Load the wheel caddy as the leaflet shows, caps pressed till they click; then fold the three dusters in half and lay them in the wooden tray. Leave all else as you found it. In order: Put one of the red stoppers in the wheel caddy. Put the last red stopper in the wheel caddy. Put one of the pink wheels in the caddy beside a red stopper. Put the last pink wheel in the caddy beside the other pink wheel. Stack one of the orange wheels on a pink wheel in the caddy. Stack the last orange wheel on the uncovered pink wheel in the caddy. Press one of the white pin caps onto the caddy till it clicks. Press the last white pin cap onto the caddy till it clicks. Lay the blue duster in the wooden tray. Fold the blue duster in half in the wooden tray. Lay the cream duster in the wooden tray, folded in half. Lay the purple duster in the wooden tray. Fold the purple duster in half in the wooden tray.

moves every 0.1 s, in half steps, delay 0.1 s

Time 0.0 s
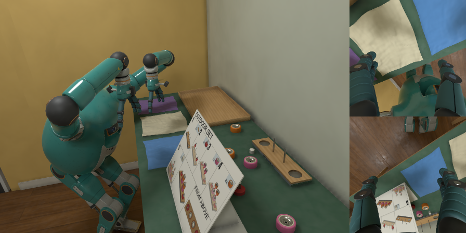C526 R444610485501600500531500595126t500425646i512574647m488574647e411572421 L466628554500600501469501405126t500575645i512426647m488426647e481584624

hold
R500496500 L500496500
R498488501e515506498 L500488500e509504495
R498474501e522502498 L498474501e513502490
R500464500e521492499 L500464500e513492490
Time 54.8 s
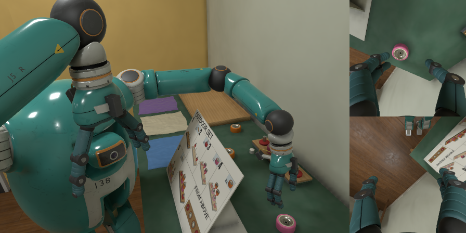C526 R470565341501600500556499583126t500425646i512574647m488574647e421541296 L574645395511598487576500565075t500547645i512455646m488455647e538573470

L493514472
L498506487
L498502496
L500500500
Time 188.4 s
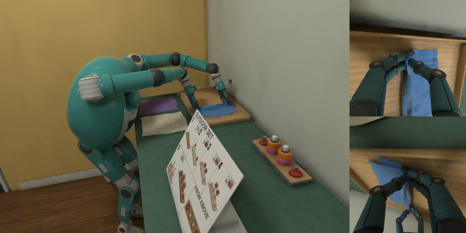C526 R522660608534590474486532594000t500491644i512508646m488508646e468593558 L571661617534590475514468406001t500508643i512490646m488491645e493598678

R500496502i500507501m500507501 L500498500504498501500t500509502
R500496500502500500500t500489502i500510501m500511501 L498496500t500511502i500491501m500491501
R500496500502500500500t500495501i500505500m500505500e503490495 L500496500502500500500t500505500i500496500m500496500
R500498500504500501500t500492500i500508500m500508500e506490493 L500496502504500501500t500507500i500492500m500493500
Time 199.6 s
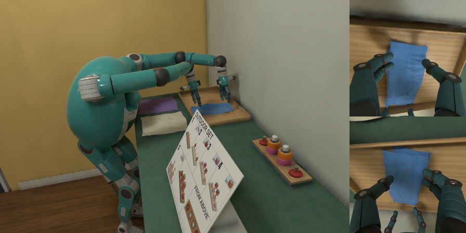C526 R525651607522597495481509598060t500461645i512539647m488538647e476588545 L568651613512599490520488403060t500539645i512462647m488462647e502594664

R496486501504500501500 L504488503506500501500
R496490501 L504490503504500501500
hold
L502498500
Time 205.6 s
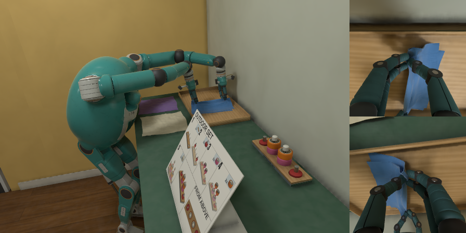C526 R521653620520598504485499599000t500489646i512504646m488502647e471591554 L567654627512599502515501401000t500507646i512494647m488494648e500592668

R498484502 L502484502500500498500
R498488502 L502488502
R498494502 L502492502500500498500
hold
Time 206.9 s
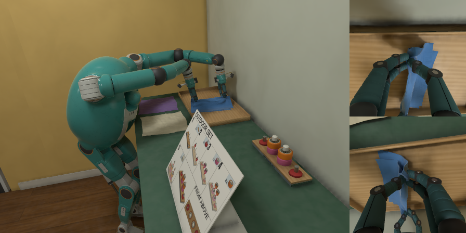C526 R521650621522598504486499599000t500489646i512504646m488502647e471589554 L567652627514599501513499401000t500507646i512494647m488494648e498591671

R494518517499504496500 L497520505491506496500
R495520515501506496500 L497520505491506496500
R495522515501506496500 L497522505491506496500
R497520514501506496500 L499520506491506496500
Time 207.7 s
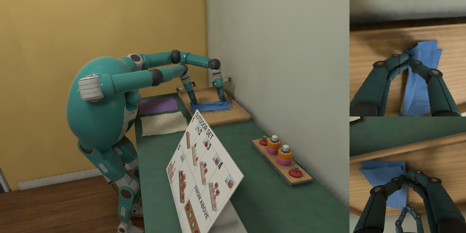C526 R520658628528596502494499600000t500490646i512504646m488502647e465593562 L565660629518597485505484401000t500507646i512494647m488494648e493594679

R497510505 L500508500
L500506502
R498504502500500500500
hold
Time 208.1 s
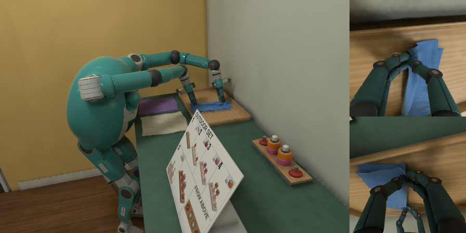C526 R520660628529596502495499600000t500490646i512504646m488501647e464594564 L565661630519597482503482402000t500507646i512494647m488494648e492595680

L500504498
Rm500489495
Rt500511495i500494497m500494496 Lt500489494i500507496m500510495
Rt500505498i500501499m500502498 Lt500498497i500501498m500502497
Rt500500499i500505500m500508499 Lt500503499i500497500m500497499
Ri500505500m500508500 Lt500504500i500496500m500497499
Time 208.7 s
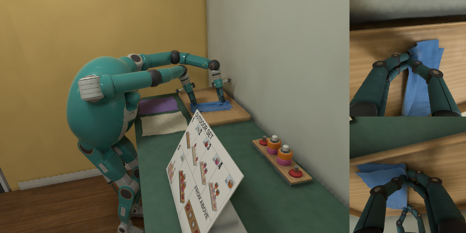C526 R520660628530596502496500600000t500490646i512505646m488502647e464594564 L565661630519597482503482402000t500507646i512494646m488494647e492595680

R500502502t500499500i500504500m500507500 Lt500504501m500497500
Rt500496500i500506500m500507500 Lt500505500i500495500m500495500
Ri500504500m500504500 Lt500504500
R500498498t500495500i500505500m500504500 L500498500t500504500i500496500m500496500
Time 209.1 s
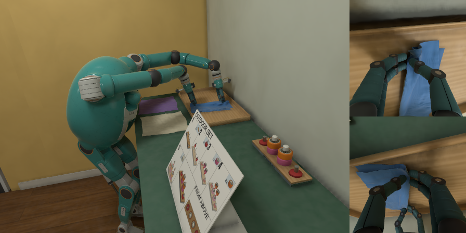C526 R519660629529596502495499600006t500488645i512511646m488512646e464594565 L565662630519597483503482402005t500512645i512490646m488489647e492595680

Rt500496500i500504500m500504500 L500496500t500505500i500495500m500495500
R502496500t500495500i500505500m500505500 L500496502
R500496500t500495500i500505500m500505500 L500496502t500506500i500494500m500494500
R500494500t500496500i500505500m500504500 L500496502t500504500m500496500
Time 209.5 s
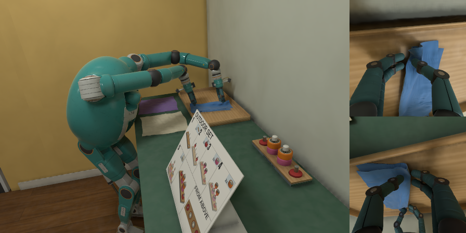C526 R519660629529596502495499600016t500483645i512516646m488516646e464594564 L565661630519597483503482402015t500517645i512485646m488485647e492595680

R500494498t500494500i500506500m500506500 L500494500t500506500i500493500m500493500
R500492500 L500494500t500504500i500496500m500496500
R500490498t500494500i500506500m500506500 L500492502t500506500i500494500m500494500
R500488498500498502500 L500488502502498502500t500504500
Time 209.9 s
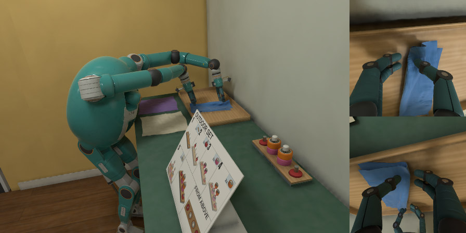C526 R519658629529596502495499600028t500477645i512522646m488522646e464593564 L565660630519597483503482402027t500523645i512479646m488479647e492594680

R501484496499496504500t500496500i500505500m500505500 L500482500505496503500t500505500i500495500m500495500
R497478495501494504500t500496500i500505500m500505500 L500476498507494506500m500496500
R496470491501494506500 L503468496509494508500t500504500i500496500m500496500
R496464489501492506500t500496500i500503500m500503500 L503464496509492508500t500504500i500496500m500496500
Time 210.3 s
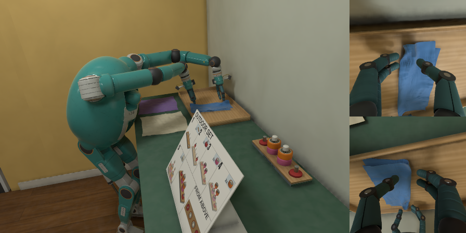C526 R519654628527596503492499600038t500472645i512527646m488527646e466591562 L565656630516598487507486401037t500528646i512474646m488474647e493593679

R496464489499494506500 L502464498507494506500
R496466489499494504500i500502500m500502500 L502466500505494505500i500497500
R495474493 L502474498503496505500t500501500
R497484495500498502500 L502484498504498503500i500499500m500499500
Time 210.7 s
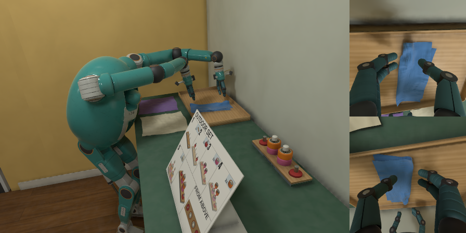C526 R518647625523597504487499599044t500469645i512530646m488530646e469587558 L565648630512599492512491401044t500531646i512470646m488470647e496590675

R498492498 L502492498
L500496500
hold
hold
R491492494500498502500t500499500 L503500496502498498500
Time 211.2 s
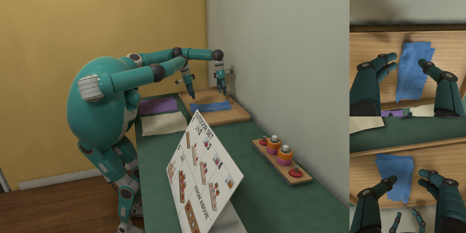C526 R518645625522597504487499599045t500469645i512531646m488530646e470586557 L566646630512599493512492401045t500531646i512469646m488470647e497589674

R482484486t500498500i500502500m500502500e516482473 L506502491505498497500
R472472476499496504500 L508502483509498496500
R464464468499496506500t500497500i500503500m500503500 L510502480513498495500
R459464463498494508500 L511504478513496495500
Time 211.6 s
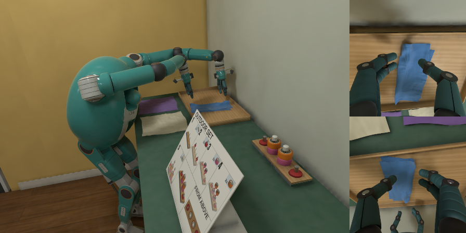C526 R514642622521598504485499599047t500467645i512532646m488531646e473583552 L567646628514599497513495401045t500531646i512469646m488470647e498589672

R459468461498494508500t500497500i500503500m500504500 L512504482514496493500
R459476459496494507500 L510504482514496493500
R459482459496496507500t500497500i500503500 L509506484514496493500
R457488459498498508500e513490456 L509508484512496492500
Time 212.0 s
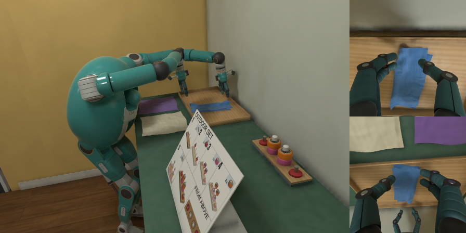C526 R505635614516599503481500598053t500465645i512534646m488535646e477579540 L569647624518598508516505401045t500531646i512469646m488470647e501589667

R460492457498500508500t500497500i500503500m500502500e512490453 L509508486512496492500
R460494455498500508500 L507510487513498495500
R460494455498500508500t500498500i500502500m500502500 L506508489513498495500
R459494453498500508500 L506508491514496493500
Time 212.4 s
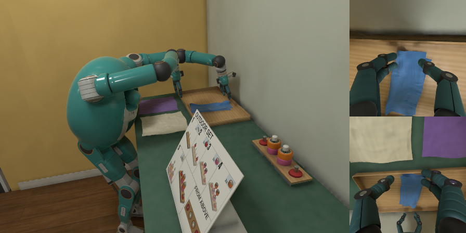C526 R496633605511599502480500598058t500462645i512537646m488536646e480577530 L571649622523596517519513403045t500531646i512469646m488470647e503590662

R459496451499500506500t500498500i500502500m500502500 L504512493514496493500
R461496451499500506500 L503514495514496493500
R461496449496500507500t500498500i500502500m500503500 L503514496511496494500
R462496447496500507500 L504520499507498497500
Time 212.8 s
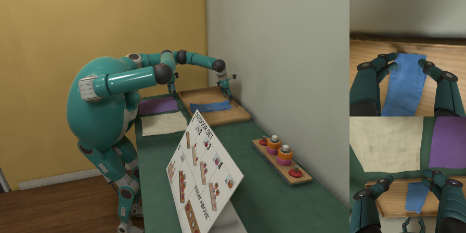C526 R487632594507600502480500598061t500460645i512538646m488538646e481578519 L572651620527592528522522405045t500531646i512469646m488470647e505591657

R462498447498500508500t500498500i500502500e498496451 L504524501
R465500454499500506500 L502528500
R470498459499500506500 L502526500500500498500
R477500471 L500522500
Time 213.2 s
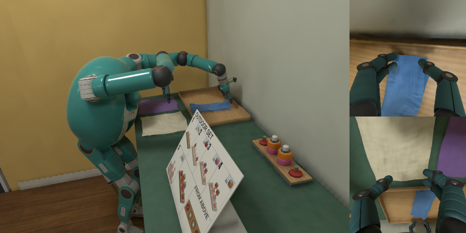C526 R479631583502600500480500598064t500458645i512540646m488540646e481577509 L573656620528591531524525406045t500531646i512470646m488470647e506593655

R488500481 L500512500
R494500491 L500508500
hold
R500500500
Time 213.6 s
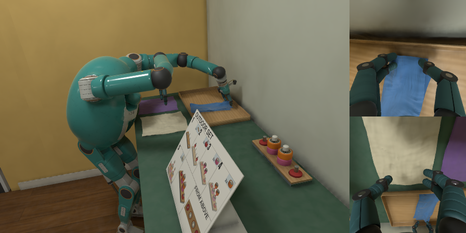C526 R476631579501600500480500598065t500458645i512540646m488540646e480578504 L573659620529591531524525406045t500531646i512469646m488470647e506595655

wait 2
L500502500
L502504500
L502508500
L500510500
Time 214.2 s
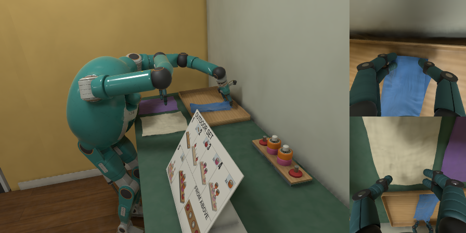C526 R475631579500600500480500598065t500458645i512540646m488540646e480578504 L573660620529591531524525406045t500531646i512470646m488470647e506595655

L500510500
L500506500
L500502498
hold
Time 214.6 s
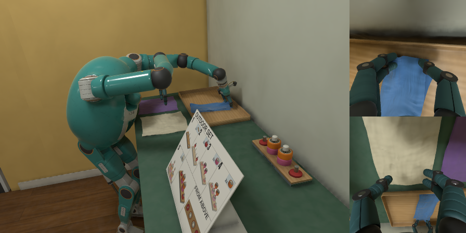C526 R475631579500600500480500598065t500458645i512540646m488540646e480578504 L573662620529591531524525406045t500531646i512469646m488470647e506596654

L499500496
L497500493
L496500491
L496500491t500501500
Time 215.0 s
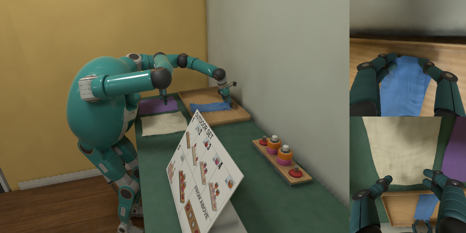C526 R475631579500600500480500598065t500458645i512540646m488540646e480578504 L573662619529591531524525406045t500531646i512469646m488469647e506596654

L496500491
L494500489
L494500489
L494500491
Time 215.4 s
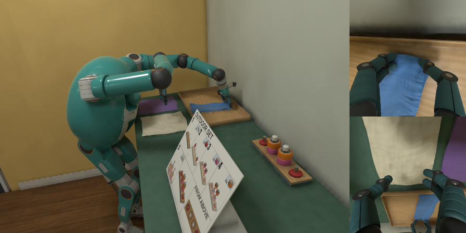C526 R475631579500600500480500598065t500458645i512540646m488540646e480578504 L572662617529591531524525406045t500532645i512469646m488469647e506596653

L495502493
hold
L498500498
hold
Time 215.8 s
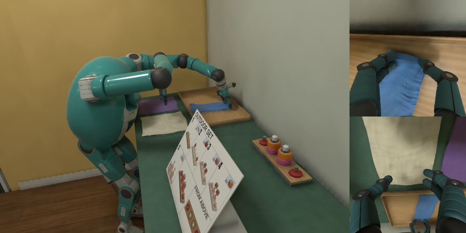C526 R475631579500600500480500598065t500458645i512540646m488540646e480578504 L571662616529591531524525406045t500531645i512469646m488469647e506596653

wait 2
L500492500
L500482500500500502500t500502500i500499500m500499500
L498468500495500503500
L494458501489502504500t500503500i500497500m500497500
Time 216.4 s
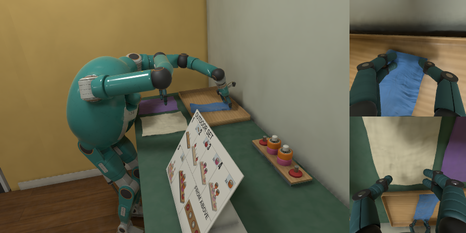C526 R475631579500600500480500598065t500458645i512540646m488540646e480578504 L571660615528591531524525406046t500532645i512469646m488469647e506595653

L488452500484502507500
L480454498482502509500t500504500i500496500m500496500
L476458495482502509500t500503500
L474462497484500509500t500503500i500496500m500496500
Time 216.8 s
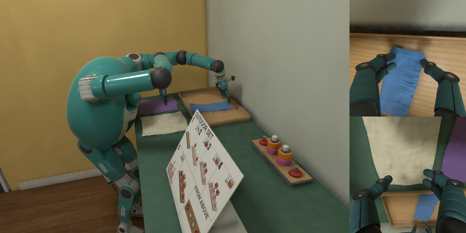C526 R475631579500600500480500598065t500458645i512540646m488540646e480578504 L568651615525595521522516404051t500535645i512467646m488467647e505591658

L475466495488500510500t500502500
L473468490490500508500t500503500i500497500m500497500
L472468488492500509500
L470470486492500509500t500503500i500497500m500497500
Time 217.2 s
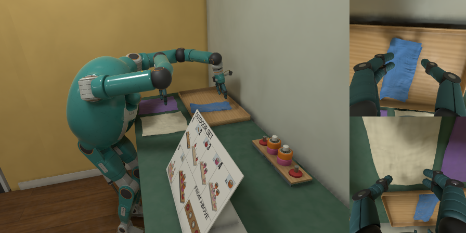C526 R475631579500600500480500598065t500458645i512540646m488540646e480578504 L563643613519598511521507402057t500538645i512463646m488463647e503588662

L467472483492500509500
L465474483492500511500t500502500i500497500m500497500
L469478483492500509500
L473482484494502507500t500502500
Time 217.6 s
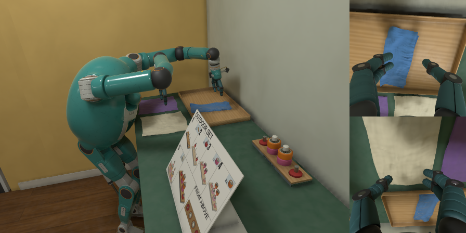C526 R475631579500600500480500598065t500458645i512540646m488540646e480578504 L556637610513599505520503402063t500540645i512461646m488461647e502586664

L478488487495502505500
L486492491497500504500
hold
L498500498
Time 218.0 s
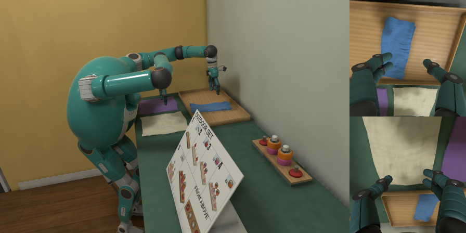C526 R475631579500600500480500598065t500458645i512540646m488540646e480578504 L551634607509600502520500402065t500542645i512460646m488460647e502585665

hold
hold
B499500500
B491499500
B476497500
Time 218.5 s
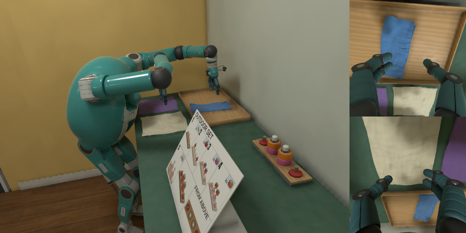C526 R475631579500600500480500598065t500458645i512540646m488540646e480578504 L550634606509600502520500402065t500542645i512460646m488460647e502585665

B461495500
B453494500
B456495500
B467497500
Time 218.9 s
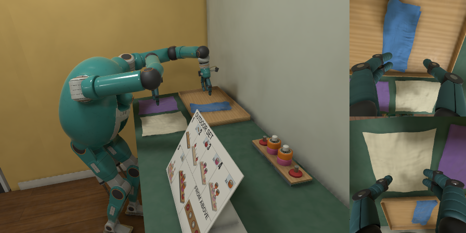C526 R461631581500600500480500598065t500458645i512540646m488540646e466578506 L536634608509600502520500402065t500542645i512460646m488460647e488585666

R508502500500500502500 B484499500
L508506500500500502500
hold
R502502498
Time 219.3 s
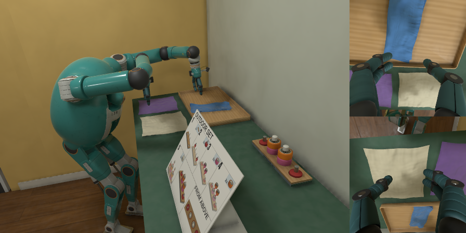C526 R452631582500600500480500598065t500458645i512540646m488540646e457578508 L527634610509600502520500402065t500542645i512460646m488460647e478585668

hold
hold
hold
hold
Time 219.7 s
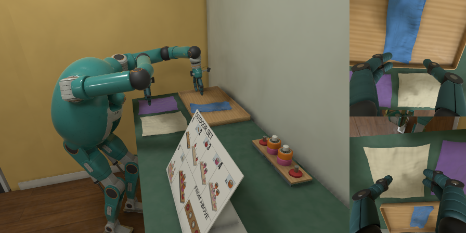C526 R452631582500600500480500598065t500458645i512540646m488540646e457578508 L527634610509600502520500402065t500542645i512460646m488460647e479585668

R497504495 L492500490
R494506491 L480500480500500502500
R489512485 L466500465501500504500
R488518481502500500500 L458502455501500506500
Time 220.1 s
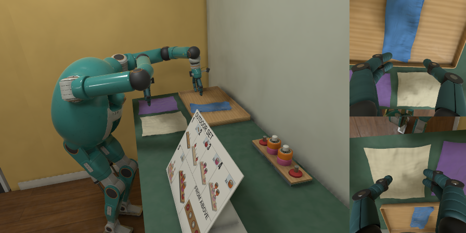C526 R452632581500600500480500598065t500458645i512540646m488540646e457578507 L525634608508600502520500402065t500542645i512460646m488460647e479585667

R488522479 L457506452501500506500
R488522481502500500500 L456508456501500506500
R489522483 L457508459500500508500
R493524484 L459508461500500508500
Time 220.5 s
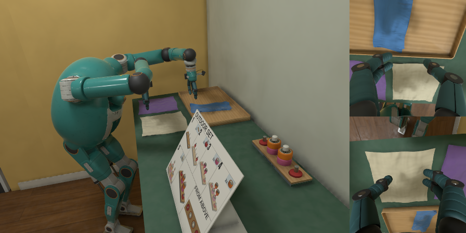C526 R449636577500600501480499598065t500458645i512540646m488540646e457581502 L516635598504600502520502402065t500542645i512460646m488460647e481586662

R495524487 L461510463
R492524488 L460514465501500504500
R494528489 L462522468
R497528487 L463532470
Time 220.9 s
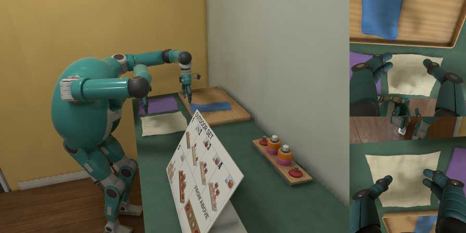C526 R448642574500600501480499598065t500458645i512540646m488540646e456584499 L508637590500600503520503402065t500542645i512460646m488460647e483588657

R496528489 L465542472
R496530491 L469548473
R497528493 L472548478
R499524494 L477542483
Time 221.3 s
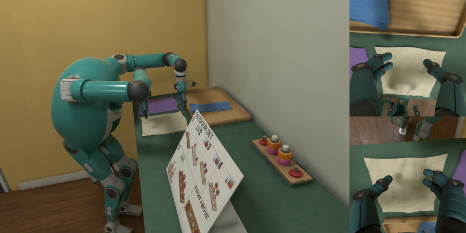C526 R447648572500600501480499598065t500458645i512540646m488540646e456588497 L500645584499600503520503402065t500542645i512460646m488460647e484593654

R499518496 L482532488
R500512498 L489522492
L495512497
R500502500
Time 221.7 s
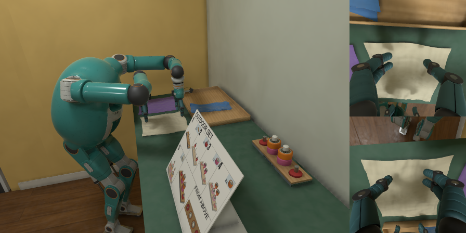C526 R447652571500600501480499598065t500458645i512540646m488540646e455591496 L496652581499600503520503402065t500542645i512460646m488460647e484597652

hold
hold
R500502498t500501500 L500504498t500499500
R500508498i500500501m500500501 L500508498
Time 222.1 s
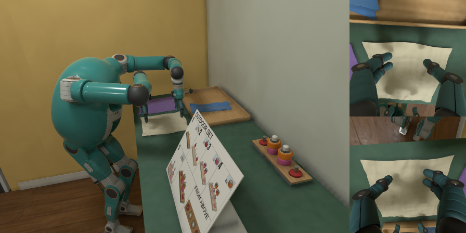C526 R447652571500600501480499598065t500458645i512540646m488540646e455591496 L496653581499600503520503402065t500542645i512460646m488460647e484597652

R501514496t500504500i500497500m500497500 L498514498t500496500i500503500m500503500
R499518496 L496518497
R499518496 L496520497
R501520496t500507500i500494500m500494500 L498520498t500493499i500506499m500506499
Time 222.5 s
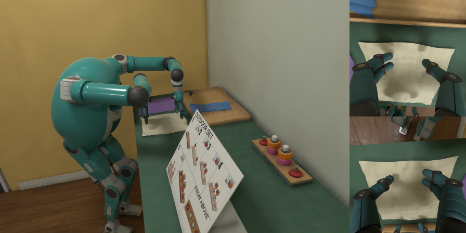C526 R446655570500600501480499598060t500461645i512538646m488538646e455593495 L495657580499600503520503402060t500539645i512462646m488462647e484599652

R500520498t500501500i500499500m500499500 L498520498t500499500i500501500m500501500
R500520498t500505500i500496500m500496500 L498520498t500495500i500504500m500504500
R500520498t500500501i500499500m500499500 L500520500t500500501i500501501m500501501
R500520498t500505500i500496500m500497500 L500520500t500495500i500503500m500504500
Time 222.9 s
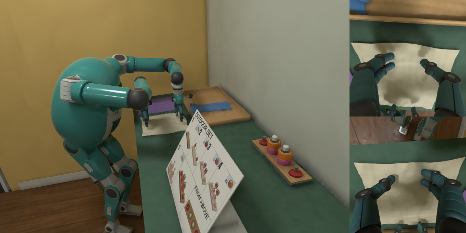C526 R447660569500600501480499598053t500465645i512535646m488535646e455596495 L495661580499600503520503402053t500535645i512465646m488465646e484601651

R498516500t500499500i500499500m500499500 L500516500t500501500i500501500m500501500
R500514500 L500514498t500501500
R500510500 L500510500
R500508500 L500508500
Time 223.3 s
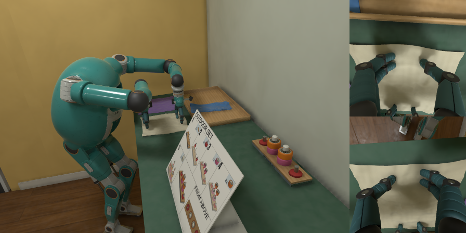C526 R447663569500600501480499598051t500465645i512533646m488534646e454598494 L495664580499600503520503402051t500535645i512466646m488467647e484603651

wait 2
R500502500
Rt500504500i500496500m500496500 Lt500496500i500504500m500504500
Rt500512500i500488500m500488500 Lt500488500i500512500m500512500
Lm500512500
